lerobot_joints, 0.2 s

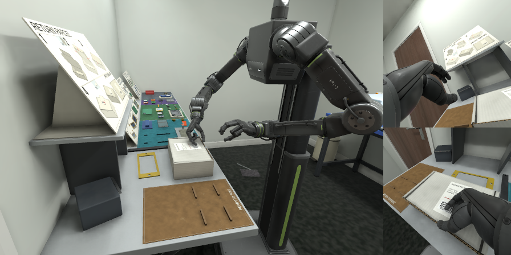R joints 38 28 -80 99 46 -41 65, 372 72 938, -44 52 -73, 89 37 -27, 18, tips 13 18 104, 13 59 104, 5 37 63, -8 34 55, -18 33 50. L joints -42 35 -35 125 76 68 -55, 289 211 1029, 84 10 -53, -47 -34 -81, 35, tips 13 -16 105, 20 -63 105, 5 -63 105, -8 -34 55, -18 -33 50. Torso joints 909. Base. Camera 462 912 1326, -6 -93 -35, -100 6 2
{"right_j1.pos": 38.3, "right_j2.pos": 27.7, "right_j3.pos": -80.0, "right_j4.pos": 99.1, "right_j5.pos": 46.2, "right_j6.pos": -40.6, "right_j7.pos": 64.9, "right_grip.pos": 22, "right_thumb_x.pos": 12.9, "right_thumb_y.pos": 17.8, "right_thumb_z.pos": 104.3, "right_index_x.pos": 13.5, "right_index_y.pos": 59.3, "right_index_z.pos": 104.5, "right_middle_x.pos": 5.4, "right_middle_y.pos": 36.5, "right_middle_z.pos": 62.7, "right_ring_x.pos": -8.3, "right_ring_y.pos": 33.8, "right_ring_z.pos": 55.3, "right_little_x.pos": -17.9, "right_little_y.pos": 32.9, "right_little_z.pos": 50.3, "left_j1.pos": -41.6, "left_j2.pos": 35.5, "left_j3.pos": -35.3, "left_j4.pos": 124.6, "left_j5.pos": 76.5, "left_j6.pos": 67.9, "left_j7.pos": -55.0, "left_grip.pos": 43, "left_thumb_x.pos": 12.7, "left_thumb_y.pos": -15.9, "left_thumb_z.pos": 104.6, "left_index_x.pos": 19.6, "left_index_y.pos": -63.3, "left_index_z.pos": 105.3, "left_middle_x.pos": 5.3, "left_middle_y.pos": -63.4, "left_middle_z.pos": 105.1, "left_ring_x.pos": -8.2, "left_ring_y.pos": -33.8, "left_ring_z.pos": 55.4, "left_little_x.pos": -18.1, "left_little_y.pos": -32.9, "left_little_z.pos": 50.0, "t1.pos": 908.6, "forward.pos": 0.0, "left.pos": 0.0, "turn_left.pos": 0.0}

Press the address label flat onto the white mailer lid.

{"right_j1.pos": 38.3, "right_j2.pos": 27.8, "right_j3.pos": -79.9, "right_j4.pos": 99.7, "right_j5.pos": 46.1, "right_j6.pos": -41.3, "right_j7.pos": 65.3, "right_grip.pos": 23, "right_thumb_x.pos": 12.8, "right_thumb_y.pos": 18.0, "right_thumb_z.pos": 104.7, "right_index_x.pos": 12.8, "right_index_y.pos": 60.7, "right_index_z.pos": 104.8, "right_middle_x.pos": 5.3, "right_middle_y.pos": 36.8, "right_middle_z.pos": 62.3, "right_ring_x.pos": -8.3, "right_ring_y.pos": 33.8, "right_ring_z.pos": 55.1, "right_little_x.pos": -17.7, "right_little_y.pos": 32.9, "right_little_z.pos": 50.4, "left_j1.pos": -41.6, "left_j2.pos": 35.5, "left_j3.pos": -35.2, "left_j4.pos": 124.7, "left_j5.pos": 76.5, "left_j6.pos": 67.9, "left_j7.pos": -55.0, "left_grip.pos": 43, "left_thumb_x.pos": 12.9, "left_thumb_y.pos": -16.0, "left_thumb_z.pos": 104.6, "left_index_x.pos": 19.6, "left_index_y.pos": -62.9, "left_index_z.pos": 105.2, "left_middle_x.pos": 5.3, "left_middle_y.pos": -62.9, "left_middle_z.pos": 105.1, "left_ring_x.pos": -8.3, "left_ring_y.pos": -34.0, "left_ring_z.pos": 55.4, "left_little_x.pos": -17.9, "left_little_y.pos": -33.0, "left_little_z.pos": 50.0, "t1.pos": 908.3, "forward.pos": 0.1, "left.pos": 0.0, "turn_left.pos": 0.0}
